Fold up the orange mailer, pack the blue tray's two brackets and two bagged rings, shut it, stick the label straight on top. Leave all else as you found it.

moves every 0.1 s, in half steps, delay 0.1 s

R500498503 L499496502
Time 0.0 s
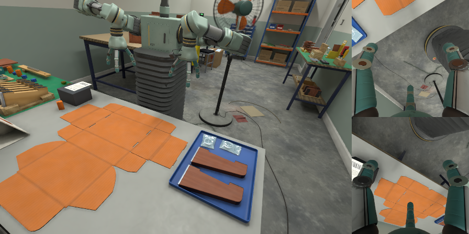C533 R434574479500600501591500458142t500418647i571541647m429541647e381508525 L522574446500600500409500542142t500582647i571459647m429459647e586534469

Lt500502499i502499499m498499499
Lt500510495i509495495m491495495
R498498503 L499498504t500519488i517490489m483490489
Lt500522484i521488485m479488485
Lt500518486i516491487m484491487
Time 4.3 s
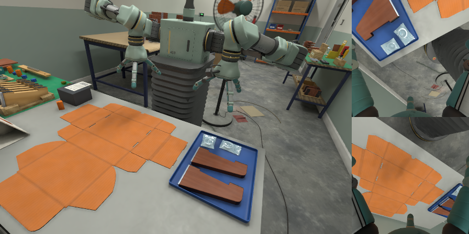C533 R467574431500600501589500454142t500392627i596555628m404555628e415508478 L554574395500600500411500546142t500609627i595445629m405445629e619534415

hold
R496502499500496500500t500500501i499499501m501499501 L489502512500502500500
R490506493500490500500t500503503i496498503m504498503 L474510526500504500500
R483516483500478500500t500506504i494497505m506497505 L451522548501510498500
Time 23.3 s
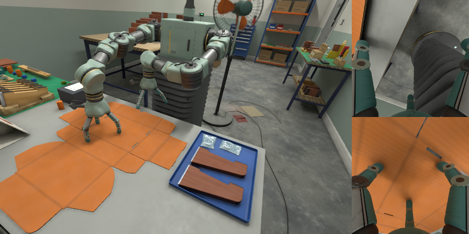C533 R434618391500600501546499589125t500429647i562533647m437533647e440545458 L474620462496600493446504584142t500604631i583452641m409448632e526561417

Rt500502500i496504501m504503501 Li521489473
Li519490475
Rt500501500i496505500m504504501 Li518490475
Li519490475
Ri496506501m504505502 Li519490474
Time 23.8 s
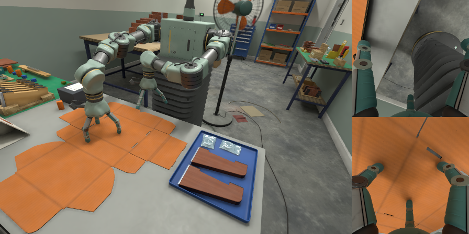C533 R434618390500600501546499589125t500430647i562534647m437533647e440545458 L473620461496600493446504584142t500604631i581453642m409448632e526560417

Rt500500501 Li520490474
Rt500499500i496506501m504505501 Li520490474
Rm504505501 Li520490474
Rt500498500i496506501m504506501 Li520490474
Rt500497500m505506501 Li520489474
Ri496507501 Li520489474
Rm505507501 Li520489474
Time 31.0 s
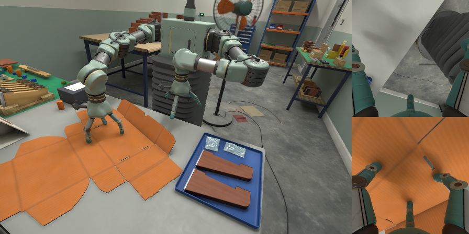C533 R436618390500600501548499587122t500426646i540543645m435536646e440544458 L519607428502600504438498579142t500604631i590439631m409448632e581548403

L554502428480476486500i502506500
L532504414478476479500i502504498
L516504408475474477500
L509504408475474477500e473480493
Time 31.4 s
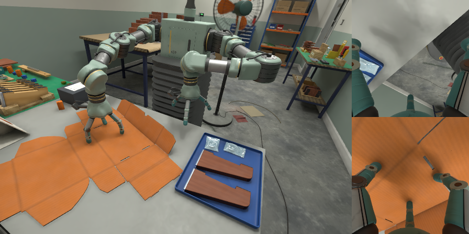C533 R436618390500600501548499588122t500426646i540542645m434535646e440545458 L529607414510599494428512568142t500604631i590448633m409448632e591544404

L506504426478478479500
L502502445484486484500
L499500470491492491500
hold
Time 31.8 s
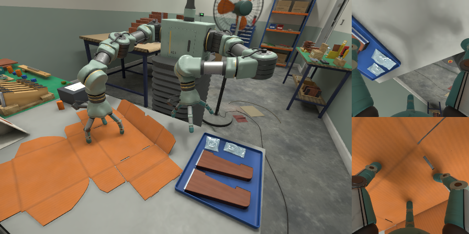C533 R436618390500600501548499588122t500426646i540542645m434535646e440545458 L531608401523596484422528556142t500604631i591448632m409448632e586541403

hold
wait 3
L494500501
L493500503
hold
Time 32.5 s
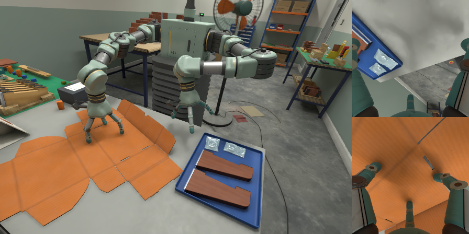C533 R436618390500600501548499588122t500426646i540542645m434535646e440545458 L531608401523596483422529555142t500604631i591448632m409448632e585540402

hold
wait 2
R486540510
R486530510
R484522508
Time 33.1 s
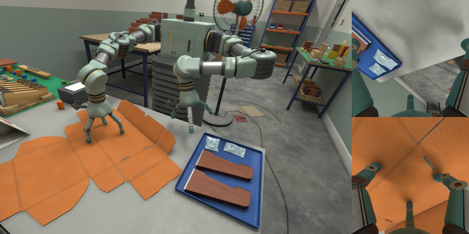C533 R436618390500600502548499588122t500426646i540542645m434535646e440545458 L531608401523596483422529555142t500604631i591448632m409448632e585540402

R484518508
R490516510496490499500
R496514512496486499500
R498514513496482499500m502499500
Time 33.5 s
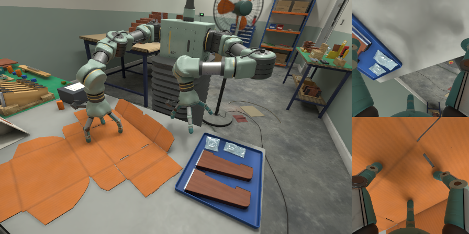C533 R435618391500600502547498588118t500428646i544540647m439535647e438543459 L530608401524596483422529555142t500604631i591448632m409448632e585540402

R500512514496480499500t500499500i516497500m498502500
R501512516496480499500t500499500
R501510516496480499500
R501510516496482499500
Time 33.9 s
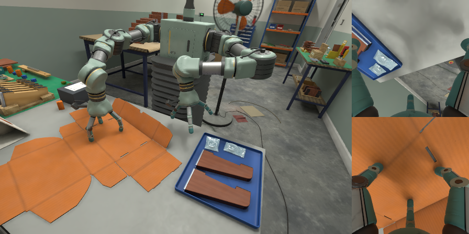C533 R436618392500600501538499592120t500429647i553536647m440534647e434541460 L531608401524596483422529555142t500604631i591448632m409448632e585540402

R501510516497482500500
R501510516497482500500
R501510516498482499500
R501510516498486499500
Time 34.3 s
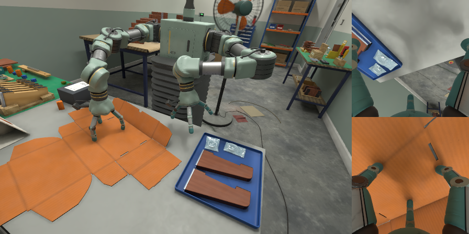C533 R437618394499600501528499596122t500429647i555536647m438534647e431540462 L531608401524596483422529555142t500604631i591448632m409448632e585540402

R501510513497490500500t500504500i501498499m505499500
R497510510497494500500t500501500i505501499m501501500
R497510508t500499500
hold
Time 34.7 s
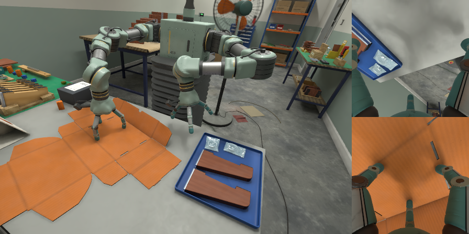C533 R438618395500600500522500597121t500431647i556534647m438533646e429539463 L531608401524596483422529555142t500604631i591448632m409448632e585540402

hold
L493488493498504499500
L483476483498506499500
L466452461498512499500
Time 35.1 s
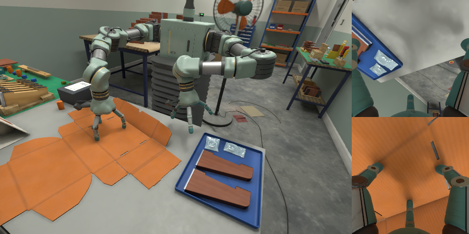C533 R438618395500600500522500598123t500429647i556535647m438534646e429539463 L530607400524596483423529556142t500604631i591448632m409448632e585540402

L454436445498516499500
L438432431497516498500
L429440424498514496500
L417458421498506496500
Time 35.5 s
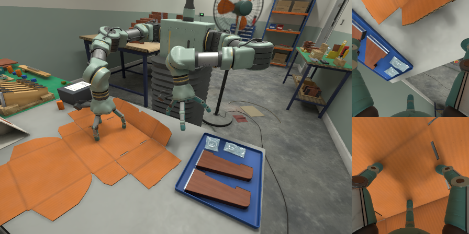C533 R438618395500600500522500598123t500429647i556535647m438534646e429539463 L522597390523595480428531562142t500604631i591448632m409448632e579532402

L411476419497502498500
L413498426495498497500e395508506
L423514435495498497500e398524508
L444540455
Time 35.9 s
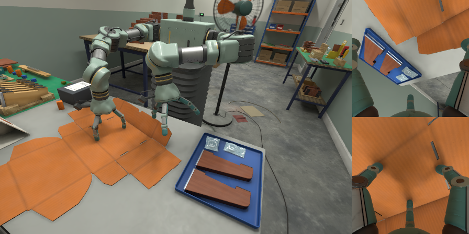C533 R438618395500600501522500598123t500429647i556535647m438534646e429539463 L507594375525594479430533563142t500604631i591448632m409448632e562528402

L464562474497498500500
L483578490
R497510508498498499500 L491580499
R499510512498494499500 L501560508
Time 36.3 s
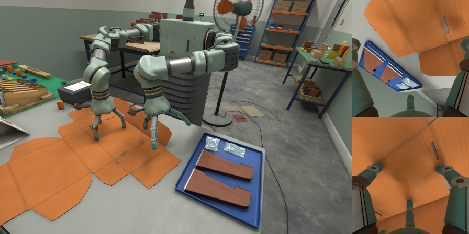C533 R438618395500600501522500598123t500429647i556535647m438534646e430539462 L500605370526594478429534562142t500604631i591448632m409448632e552535403

R501510513498488499500 L509536519
R501510516498486499500 L515512528500496500500
R503510517498484499500 L517504534500492500500
R503510517498484499500 L516500536500488500500
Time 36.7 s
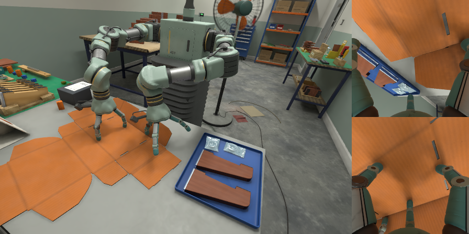C533 R438618396500600501516499599124t500429647i557535647m438534646e429539463 L502612373526594478428534561142t500605631i591448632m409448632e553541403

R505510513498484499500 L515498538500488500500
R505510513497484500500 L514498539500488500500t500499500
R507510515497484500500 L514498539501488498500
R507510515497484500500 L514498539500488497500
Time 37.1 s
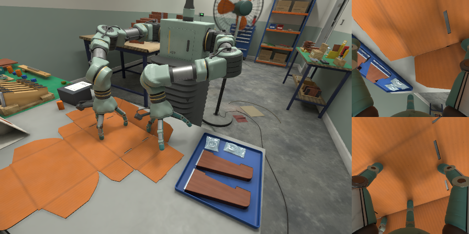C533 R439618398500600500507500600126t500429647i560537646m438535646e427538464 L505612379527594480424534555142t500604631i591448632m409448632e556541402

R508510513500484500500 L512498538500488497500
R505510511500488500500 L512498538500488500500e506510499
R504510508499490502500 L512500538500488500500t500499501e510514500
L512500538500490500500
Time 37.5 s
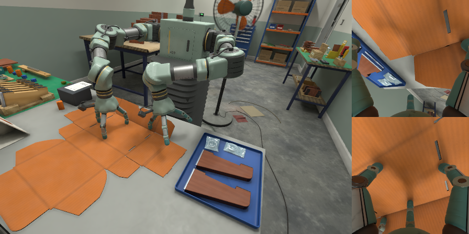C533 R440618399500600500499500600128t500428647i562537646m438535646e426537465 L507611386529594482419534548142t500604631i591448632m409448632e558541402

L510500537501490498500
L508500530
L506500522501496498500
L503500512
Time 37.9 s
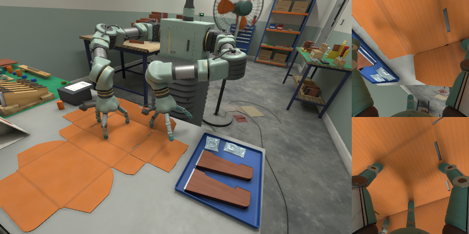C533 R441618399500600500497500600129t500428647i562537646m437539646e425537465 L508611392529594484416533543142t500604631i591448632m409448632e560542402

hold
hold
hold
R498506503 L499486494
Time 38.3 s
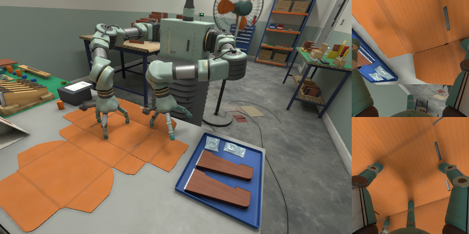C533 R441618399500600500497500600129t500429647i562537646m437539646e425537465 L509611392529594484415533542142t500604631i591448632m409448632e560543402

R498502503 L499468487501508498500
R498494503 L508436479501510498500
R499486502500504500500m502497501 L522416479500510500500
R497482498498512499500i500499501m501498501 L549414493500508503500
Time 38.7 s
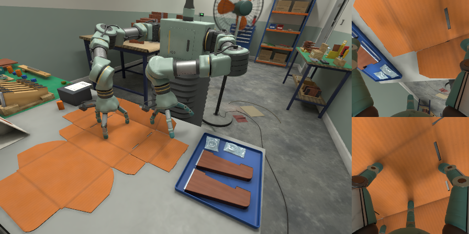C533 R440618399500600500497500600127t500428647i562536646m438537646e425537465 L510603389529594484418534546142t500604631i591448632m409448632e562536402

R494480491498522499500t500498500i502500500m499500500 L573430515502506504500
R492486484500532500500t500497500i503501500m497501500 L592462536502508504500
R489492477500540500500t500496500i504502500m496502500 L596496549501510506500e604510506
R487496476500544500500 L582534547494512505500e589540507
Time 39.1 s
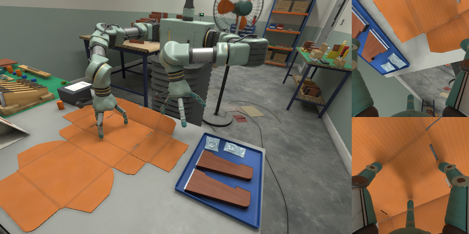C533 R439616397500600500511500599132t500426647i564537647m436537647e426536464 L522594392526595483419531549142t500604631i591448632m409448632e574530402

R485498477500544500500t500497500i502501500m498501500 L563560535488510506500e569552507
R486496478500542500500 L535562523487508505500
R487498481500540500500 L518552513489506505500
R489496485499532502500 L505528506
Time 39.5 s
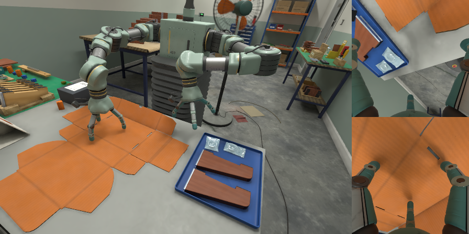C533 R437616392500600500537500593138t500422647i567538646m433538646e432539461 L533604398521595476421531552142t500604631i591448632m409448632e588537403

R491496491499522502500 L502512504
R497496498499512502500
hold
hold
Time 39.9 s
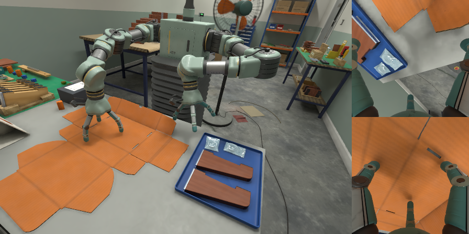C533 R436616390500600500549500587138t500422647i567538646m433538646e436541459 L533607398520594474421531553142t500604631i591448632m409448632e590539403

hold
hold
hold
L500496503
R498498506 L502494504
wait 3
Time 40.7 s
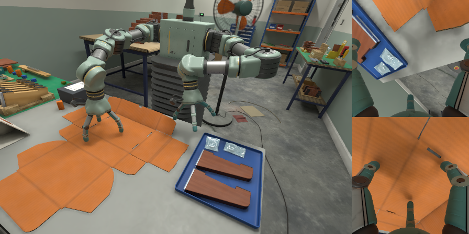C533 R435616390500600500549500587138t500422647i567538646m433538646e436541459 L533607398520594474421531553142t500604631i591448632m409448632e590539403

hold
R501508506
R503518507
R504524508
R503520507
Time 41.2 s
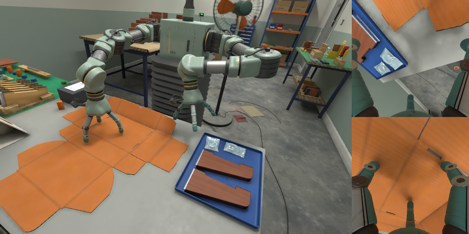C533 R435617390500600500550500587138t500422647i567538646m433538646e436542459 L533607398520594474421531553142t500604631i591448632m409448632e590539403

R500516507
R500522507501498498500t500501500
R500528507
R501534506
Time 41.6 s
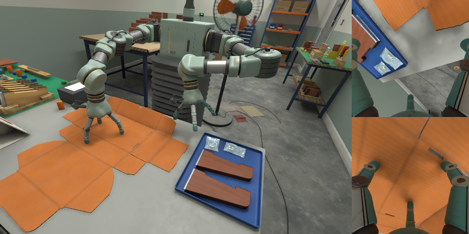C533 R436619390500600500549500587139t500422646i567538646m433538646e438543459 L534606398520594474421531553142t500604631i591448632m409448632e590539403

R501538508
R501540508
Ri500499501m500499501
hold
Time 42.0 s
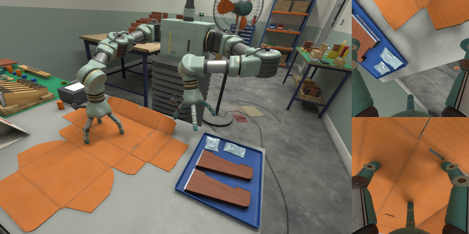C533 R435619390500600500549500587139t500423646i567539646m433539646e439544458 L534606398520594474421531553142t500604631i591448632m409448632e590539403

hold
R501542508500500500500i501499502 L485498507501498498500
R501546508i501498502 L466496517502496497500
Rt500500501m500498501 L437494533505492496500
